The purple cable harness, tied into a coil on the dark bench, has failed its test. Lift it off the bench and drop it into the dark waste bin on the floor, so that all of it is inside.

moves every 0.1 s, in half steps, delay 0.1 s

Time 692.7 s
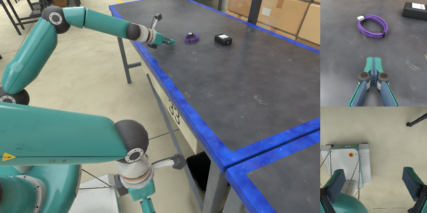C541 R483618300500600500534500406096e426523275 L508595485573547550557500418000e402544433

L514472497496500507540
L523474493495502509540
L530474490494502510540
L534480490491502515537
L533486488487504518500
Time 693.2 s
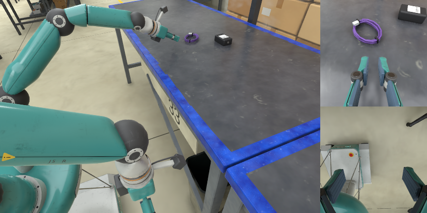C541 R483618300500600500534500406096e426523275 L514588484569555547556500417024e406546431

L523494489488504516500
L510498495493504512500
L502498497
hold
hold
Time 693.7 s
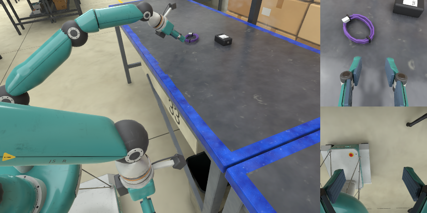C541 R483618300500600500534500406096e426523275 L518588482563566541554500416042e416556428

hold
L509498520506492490460
L521498539512488480460
L532502552517492473460
L538504561520496470464
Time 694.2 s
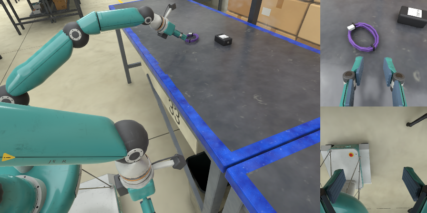C541 R483618300500600500534500406096e426523275 L521588488567556548558500419031e417558429

L537508558521500469500
L536512548520500470500
L528516531515500479500
L516520519510500487500
L510518511
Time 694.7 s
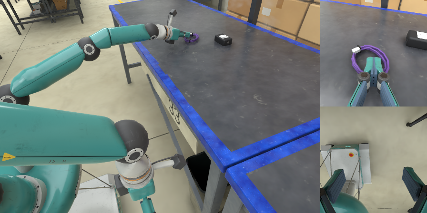C541 R483618300500600500534500406096e426523275 L530592500577531556559499419000e422574432

L504514505
L497510501498500503500
L491510495495500509500
L483510490490500513500
L478510486487500518500
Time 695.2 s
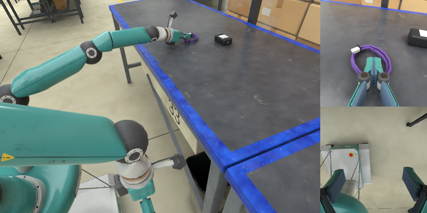C541 R483618300500600500534500406096e426523275 L530594500577532555559500419000e423578432

L471512482485500521500
L467512477483500525500
L460512473481500528500
L458514470479500527500
L452514468481500524500
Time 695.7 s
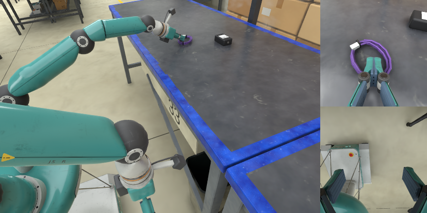C541 R483618300500600500534500406096e426523275 L521594495568554550559500419000e419566432

R499498502 L452512468486500519500
L458512472492500514500
L468510476
L483498485
L501484491496502502540
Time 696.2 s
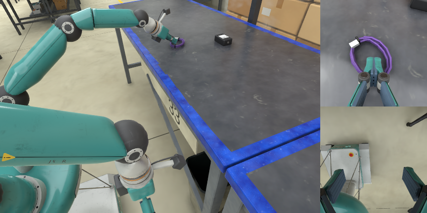C541 R482618300500600500534500406096e426523275 L512594488562564545559500419000e411552432

L516468486497504501540
L522460479499504502540
L522468476500504500540
L519484476500506500538
L510492487
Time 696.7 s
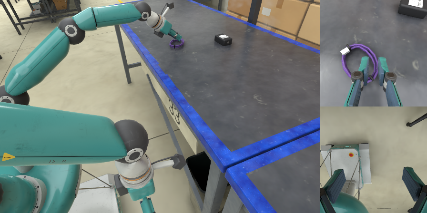C541 R483618300500600500534500406096e426523275 L516588483563565542556500417023e414554429

hold
hold
hold
L501516503
L501536505
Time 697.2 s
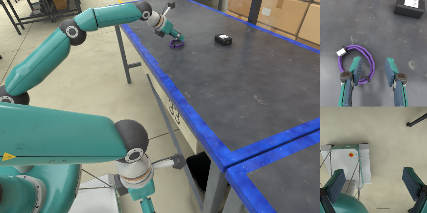C541 R483618300500600500534500406096e426523275 L517587482563566541555500417042e415555428

L505544508
L507536507500502500460
L506524506500502500460
L502512501500500500460
L500502500501500498464
